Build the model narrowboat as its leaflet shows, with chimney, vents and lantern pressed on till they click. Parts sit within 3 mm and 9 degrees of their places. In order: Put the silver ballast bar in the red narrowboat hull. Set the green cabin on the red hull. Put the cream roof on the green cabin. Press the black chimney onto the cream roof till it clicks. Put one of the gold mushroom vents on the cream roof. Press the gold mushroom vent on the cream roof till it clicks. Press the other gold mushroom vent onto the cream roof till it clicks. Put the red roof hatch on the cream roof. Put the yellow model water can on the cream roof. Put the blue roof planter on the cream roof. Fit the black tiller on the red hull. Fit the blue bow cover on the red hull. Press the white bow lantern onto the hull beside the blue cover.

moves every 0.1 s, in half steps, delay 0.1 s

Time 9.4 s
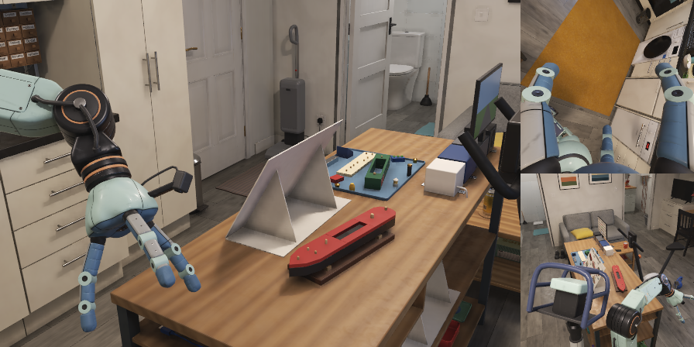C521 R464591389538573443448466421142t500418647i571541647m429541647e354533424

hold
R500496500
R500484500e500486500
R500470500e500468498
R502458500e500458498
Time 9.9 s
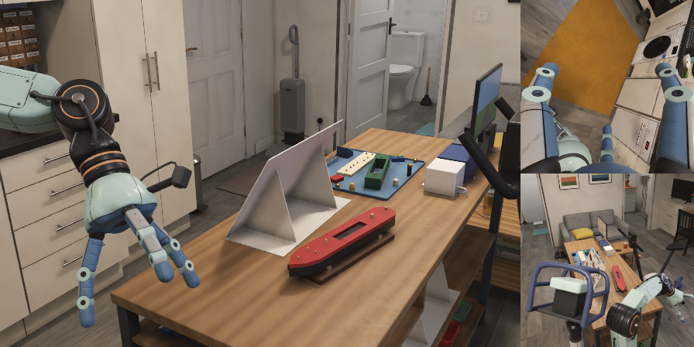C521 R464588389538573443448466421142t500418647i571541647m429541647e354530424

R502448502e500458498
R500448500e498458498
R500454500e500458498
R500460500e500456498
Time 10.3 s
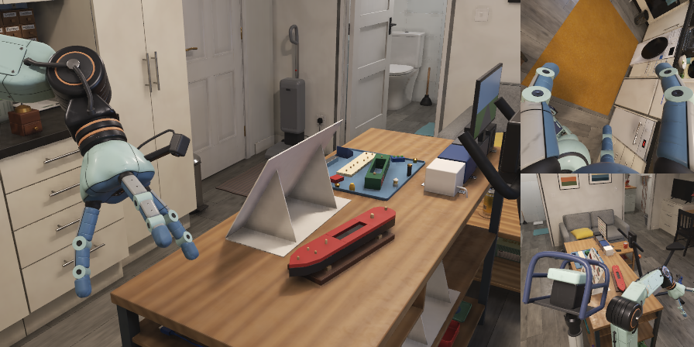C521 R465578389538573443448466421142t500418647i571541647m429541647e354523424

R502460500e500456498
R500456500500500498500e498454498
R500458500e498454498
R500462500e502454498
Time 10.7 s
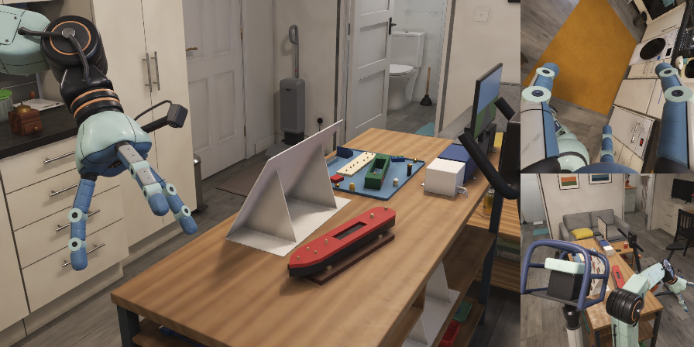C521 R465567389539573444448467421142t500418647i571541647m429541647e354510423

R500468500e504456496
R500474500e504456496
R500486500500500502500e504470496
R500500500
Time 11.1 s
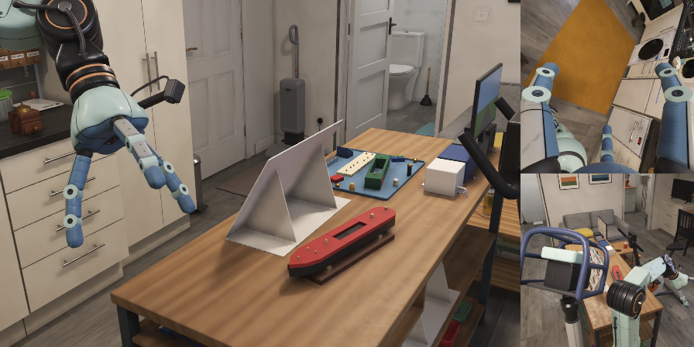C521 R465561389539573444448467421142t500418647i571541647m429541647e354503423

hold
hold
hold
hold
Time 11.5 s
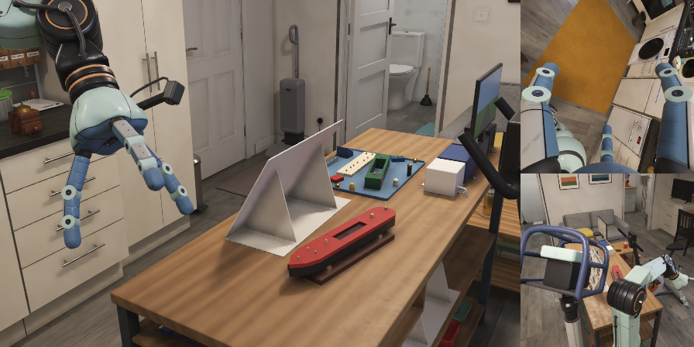C521 R464562388538573444448466421142t500418647i571541647m429541647e355502423

hold
B501501499
B501503498
B500505497
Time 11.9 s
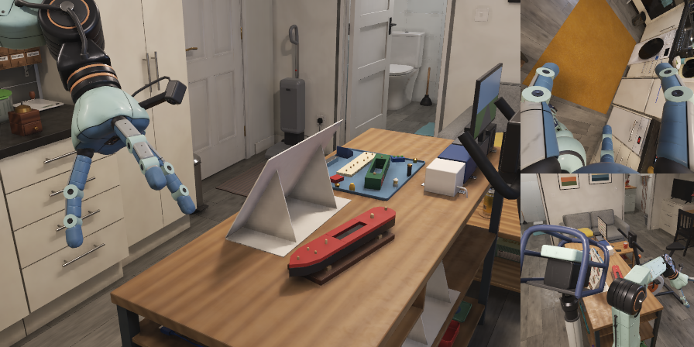C521 R464562389538573443448466421142t500418647i571541647m429541647e355502423

B501506496
B501507495
B502508494
B502510493
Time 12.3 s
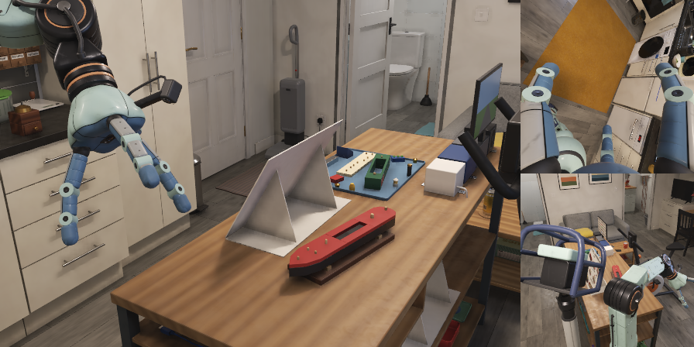C521 R462562390537573443447466422142t500418647i571541647m429541647e353502426

B502511492
B502512492
B503514491
B503515489
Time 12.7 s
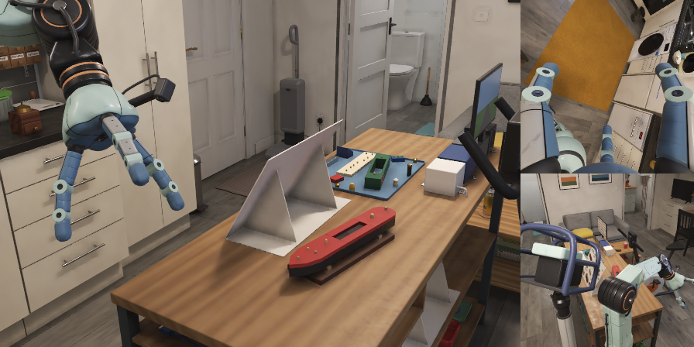C521 R459562392536573442445466424142t500418647i571541647m429541647e351502431

B503516488
B503517488
B504519487
B504521486
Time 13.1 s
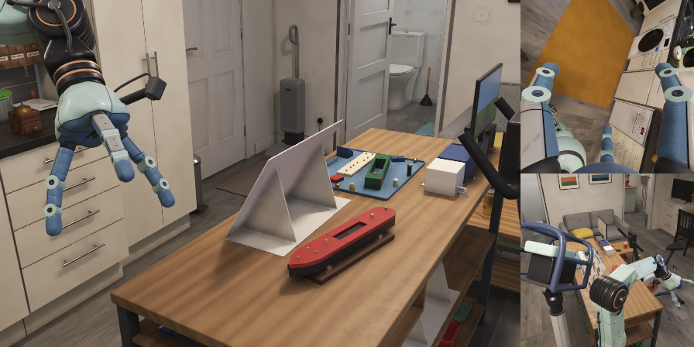C521 R456562395534573441442466425142t500418647i571541647m429541647e349502436

B504522485
B505522484
B505523483
B505524483
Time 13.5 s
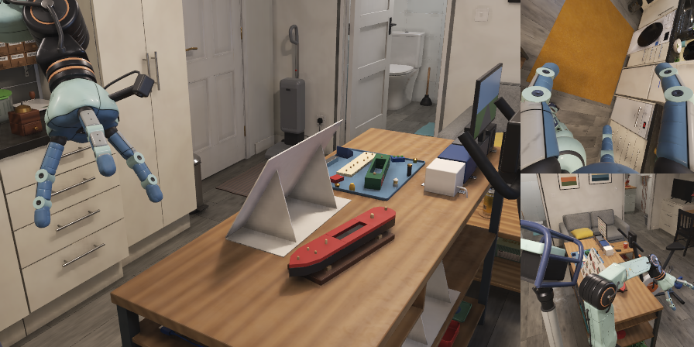C521 R450562400531573439439466428142t500418647i571541647m429541647e346502446

B505526482
B505527481
B506528480
B506529480
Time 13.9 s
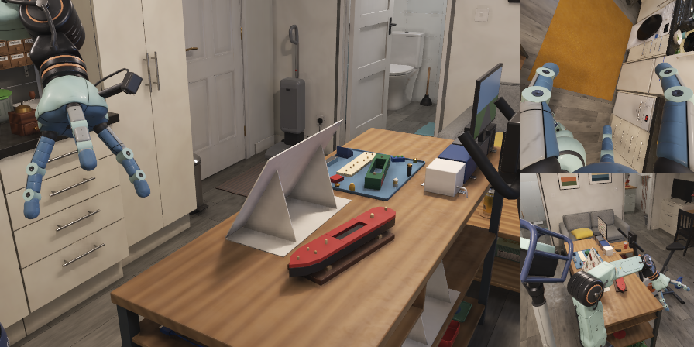C521 R443562406527573438434466432142t500418647i571541647m429541647e342502460

B506530479
B506531478
B507531478
B507532478
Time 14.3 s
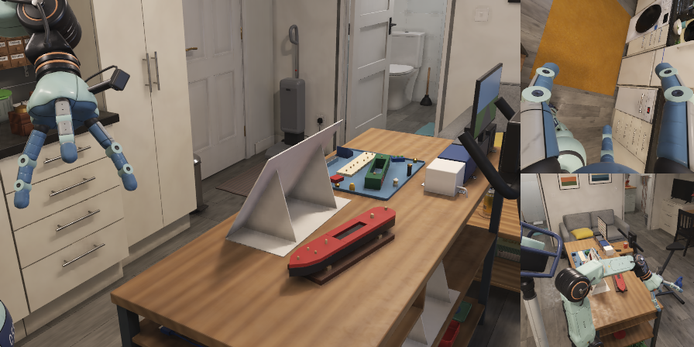C521 R437562414523573436430466437142t500418647i571541647m429541647e339502474

B507533477
B507534476
B507535475
B507536474
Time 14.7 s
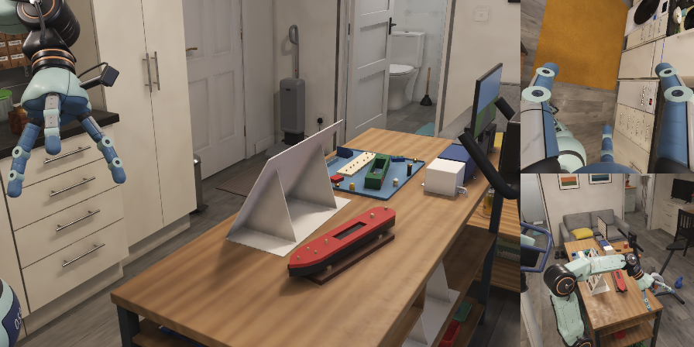C521 R431562421519573435426466441142t500418647i571541647m429541647e337502485

B508537474
B508537474
B508538474
B508538473
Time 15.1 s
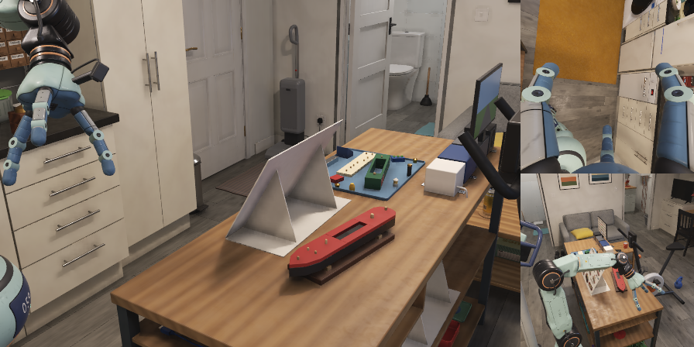C521 R424562432513573433421466448142t500418647i571541647m429541647e336502506

B508539473
B508539473
B509540472
B509539472
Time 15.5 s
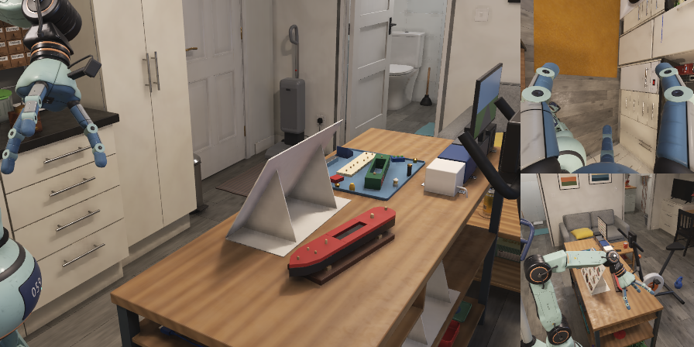C521 R418562441508573432418466454142t500418647i571541647m429541647e336502520

B508539472
B508540472
B509540472
B509540471
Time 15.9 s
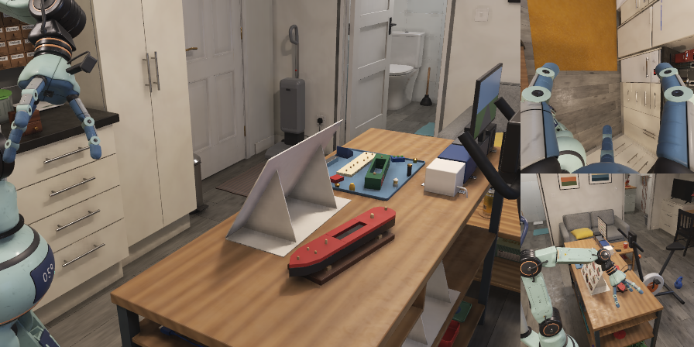C521 R412562454501573432414467462142t500418647i571541647m429541647e339502543

B509540471
B508540472
B508541471
B509542471
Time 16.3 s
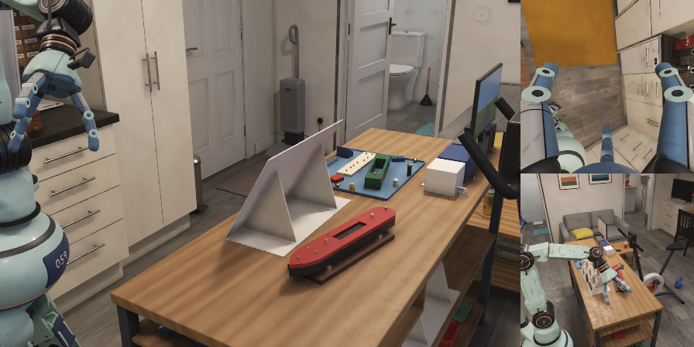C521 R408562464496573432411466469142t500418647i571541647m429541647e341502556

B509541472
B509540472
B509541471
B508540471
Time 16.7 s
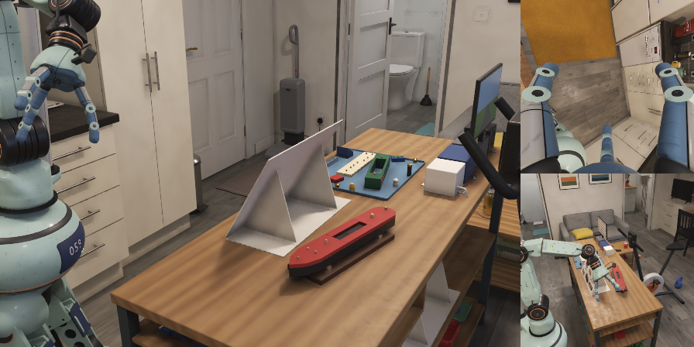C521 R405562477490573433409466477142t500418647i571541647m429541647e346502574

B508540471
B509540472
B509540472
B508540472
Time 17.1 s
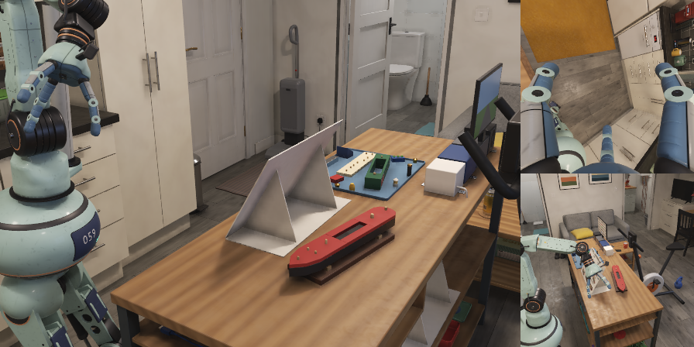C521 R402562489484573434407466485142t500418647i571541647m429541647e352502591

B508539473
B508538473
B508538473
B508538473
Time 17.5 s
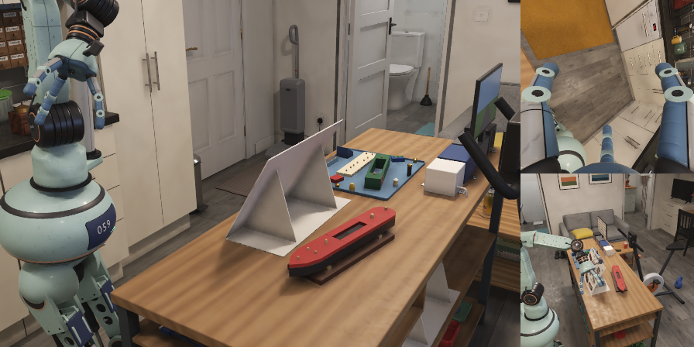C521 R401562502479573435406466493142t500418647i571541647m429541647e360502608

B508537474
B507535475
B507535476
B507535476
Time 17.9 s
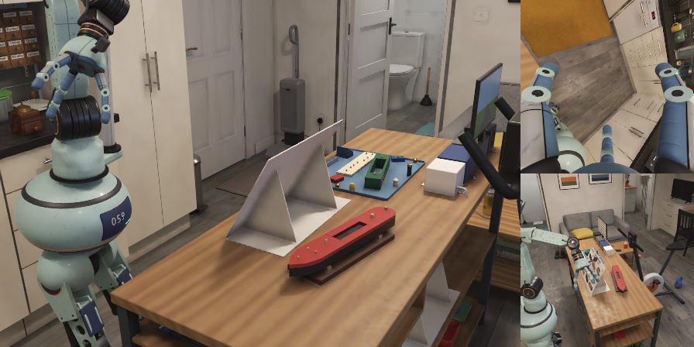C521 R401562515473573438406466501142t500418647i571541647m429541647e370502626

B507534476
B507533477
B507532478
B507530478
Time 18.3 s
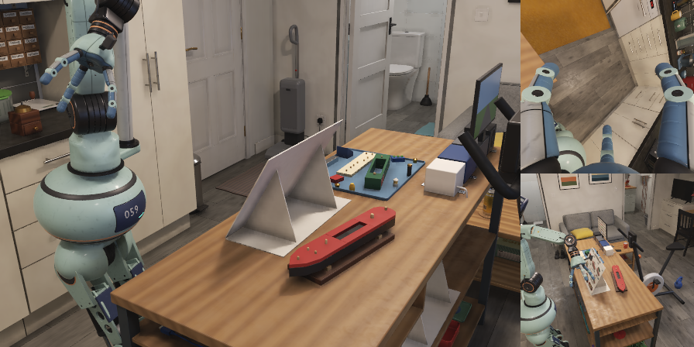C521 R402562525469573440406466508142t500418647i571541647m429541647e379502638

B506529479
B506530479
B506529480
B505527481
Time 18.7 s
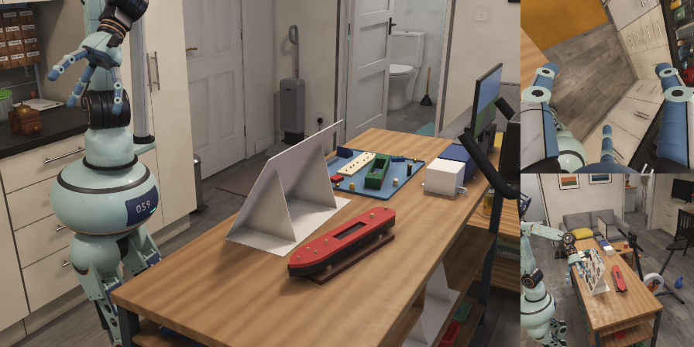C521 R403562533465573441407466513142t500418647i571541647m429541647e386502646

B505525482
B505525482
B505524483
B505523484
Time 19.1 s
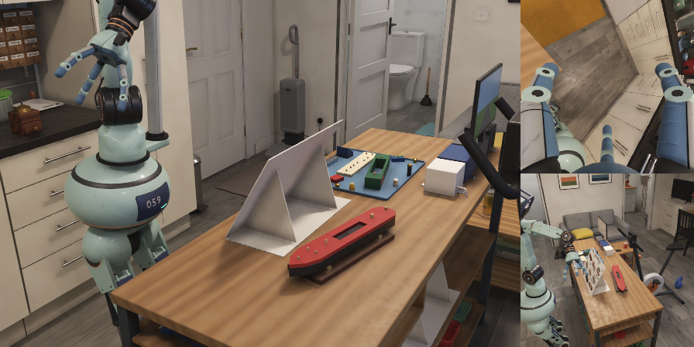C521 R405562542462573444408466519142t500418647i571541647m429541647e396502657

B504521485
B504521486
B504519487
B504518487
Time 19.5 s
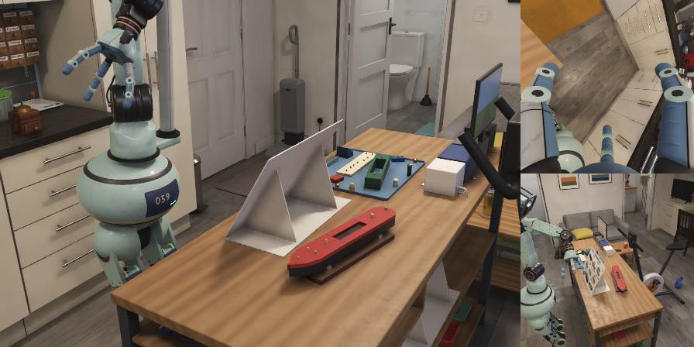C521 R406562548460573445409466522142t500418647i571541647m429541647e401502662

B503517488
B503516489
B503514490
B502513491
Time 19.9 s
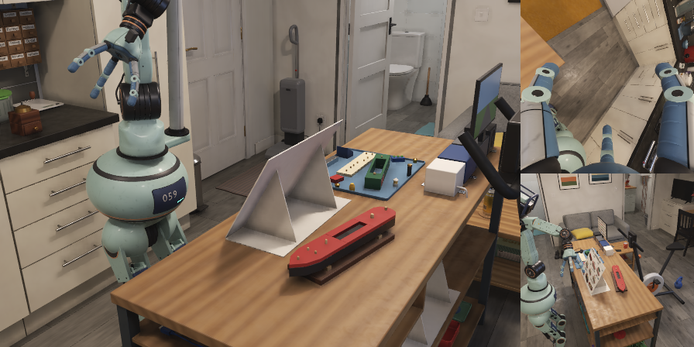C521 R408562553458573447409466526142t500418647i571541647m429541647e407502668

B502512492
B502510493
B502508494
B501507495
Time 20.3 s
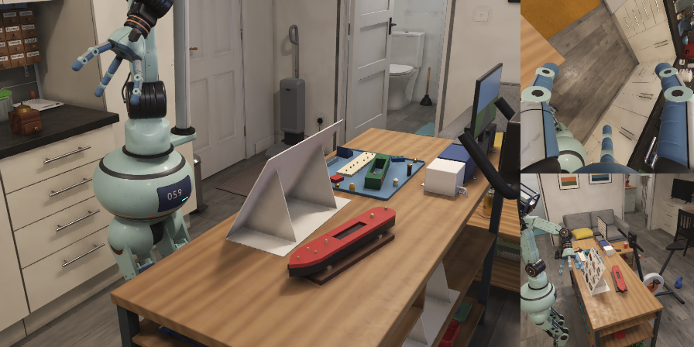C521 R409562557456573448410466528142t500418647i571541647m429541647e411502671

B501506495
B501505496
B501504498
hold
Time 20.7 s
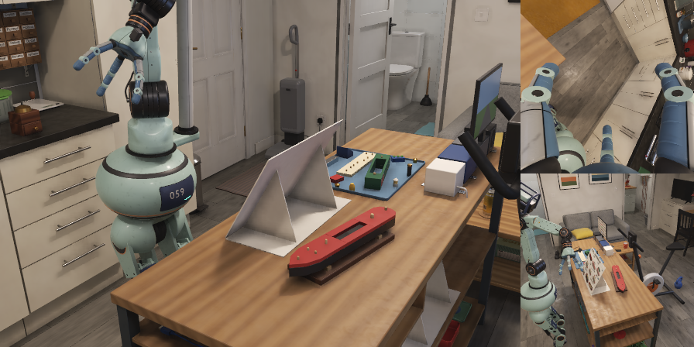C521 R409562558456573448410466529142t500418647i571541647m429541647e413502673

B500501499
hold
hold
hold
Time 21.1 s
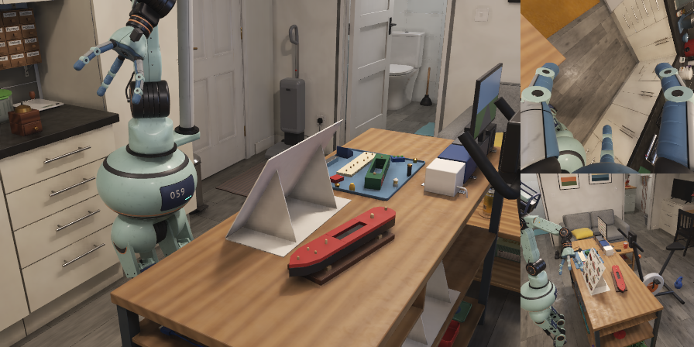C521 R409562558456573448410466529142t500418647i571541647m429541647e413502673

hold
hold
B501502500
B502505501
B504510502
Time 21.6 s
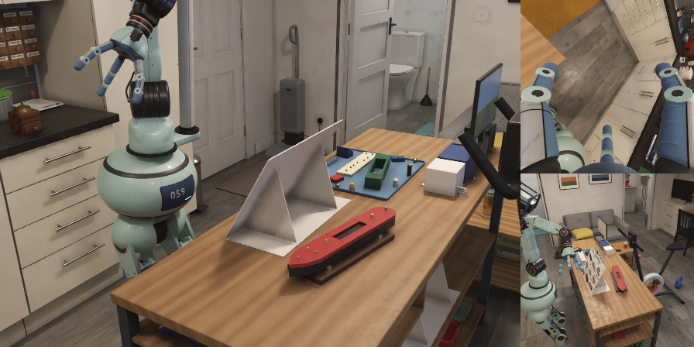C521 R410562559456573448410466529142t500418647i571541647m429541647e414502673

B507515504
B509520505
B511524505
B512527506
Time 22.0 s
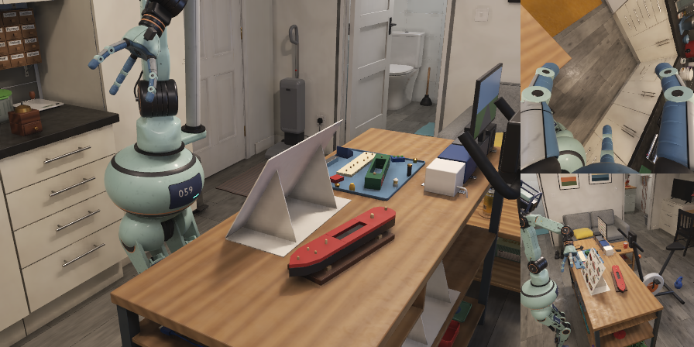C521 R420562563456573448410466528142t500418647i571541647m429541647e422502678

B514530507
B515533507
B516535507
B516536508
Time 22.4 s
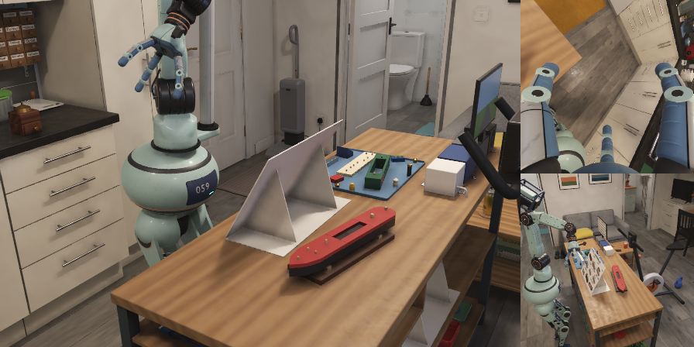C521 R434562569457573447410466526142t500418647i571541647m429541647e432502683

B516537508
B516537508
B516536508
B516535508
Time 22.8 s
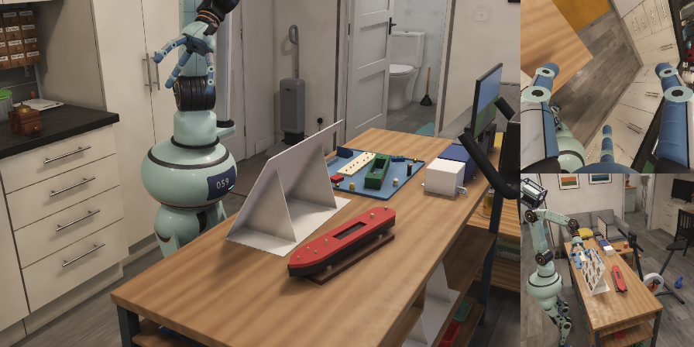C521 R452562578459573446409466524142t500418647i571541647m429541647e447502692

B515533508
B514530507
B512527506
B510524505
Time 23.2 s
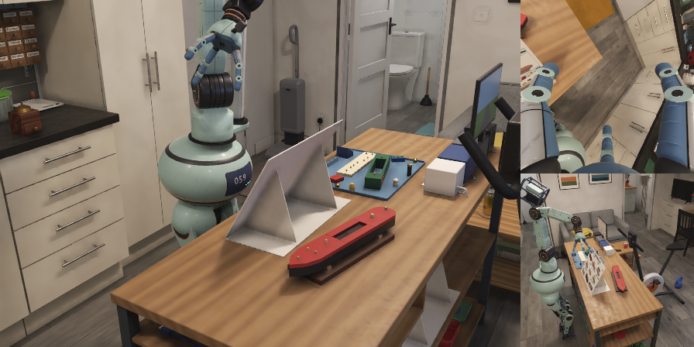C521 R468562586460573445408466522142t500418647i571541647m429541647e461502700

B509519504
B507515503
B505510502
B503506502
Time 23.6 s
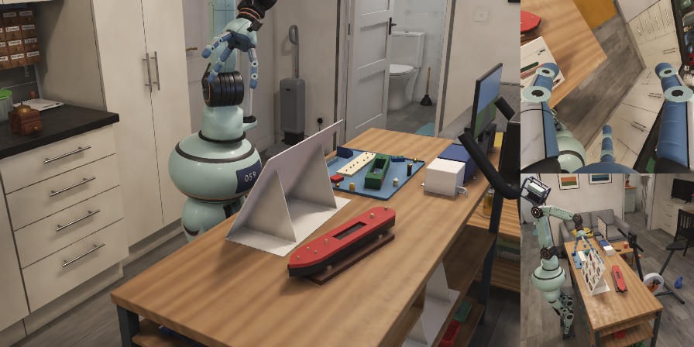C521 R477562591460573445408466521142t500418647i571541647m429541647e469502705

hold
hold
hold
R514506503502494500500t500511500i491495500m509495500
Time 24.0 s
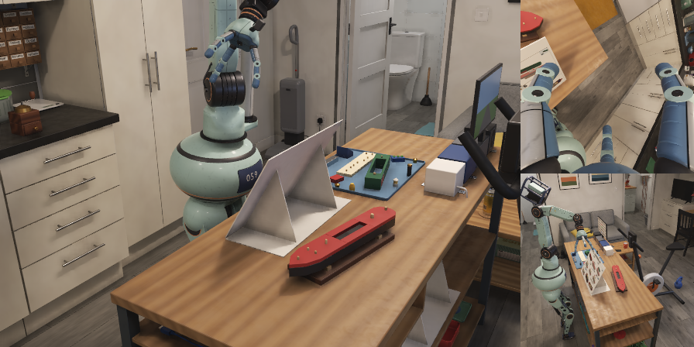C521 R477562591461573444408466521142t500418647i571541647m429541647e470502706

R532512506506488502500t500512500i490494500m510494500
R554520509510480503500t500510499i491495499m509495499
R571528515514472503500t500507499i491495499m509495499
R589534524518464505500t500506500i490494500m510494500
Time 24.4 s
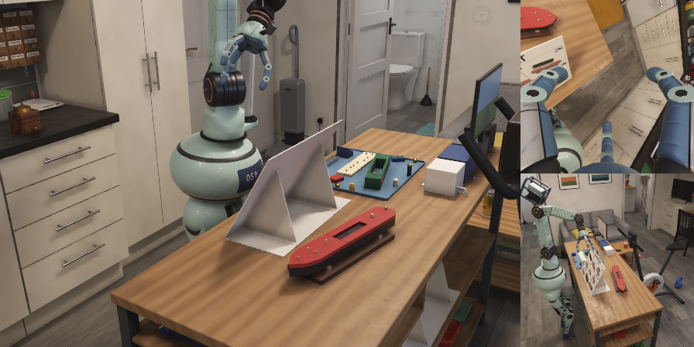C521 R489566594467576444407463505119t500432646i558534647m442534647e470502705

R600538531520458505500t500506500i489494500m511494500
R608540541522454505500t500506500i489494500m511494500
R605538547522454507500t500507500i490494500m510494500
R601538555520454507500t500508500i490494500m510494500
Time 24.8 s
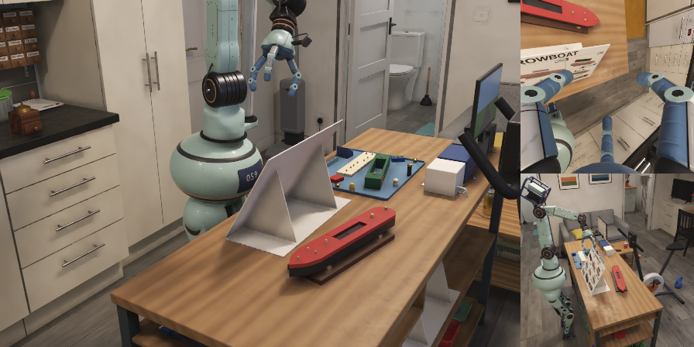C521 R508574601478582447412460474097t500439646i547527647m453527647e470502702

R598538560520452505500t500508500i490494500m510494500
R592536566520452505500t500509500i490494500m510494500
R590536572520452507500t500509500i490494500m510494500
R587536580518452507500t500511500i490494500m510494500
